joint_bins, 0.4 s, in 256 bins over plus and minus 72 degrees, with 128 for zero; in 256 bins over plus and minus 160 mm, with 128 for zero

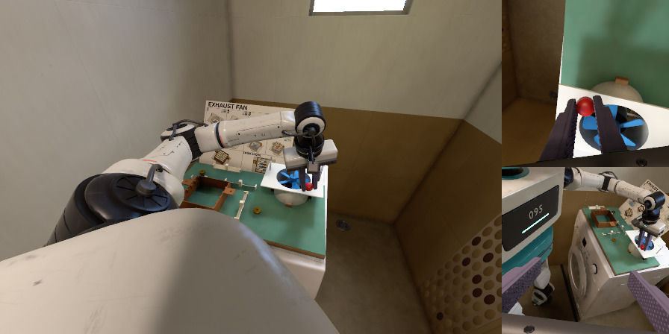R joints 93 54 -52 101 -35 92 -47, 334 -118 442, -26 77 -58, 92 38 8, 128. L joints 49 69 -41 110 -115 92 96, 487 407 130, 31 11 -94, -86 45 -23, 24. Torso joints 402. Base. Head 63 36. Camera 110 78 537, 37 72 -58, 89 -46 0

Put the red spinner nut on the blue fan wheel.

128 128 128 128 128 128 128 255 126 128 136 116 130 130 180 0 128 128 128 128 128 128
